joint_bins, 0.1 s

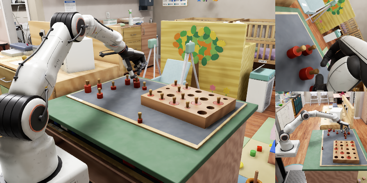R joints -25 49 61 -49 41 17, 856 267 75, 17 -30 -94, 95 29 8, 12, tips 24 43 155, 25 91 157, 9 62 105, -14 57 93, -30 56 85. Torso joints 446. Base. Camera -171 -627 494, 70 62 -35, 65 -76 -3

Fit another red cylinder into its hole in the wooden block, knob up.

128 129 129 126 126 131 15 128 128 128 128 124 128 128 128 128 128 128 128 128 128 128 128 128 128 128
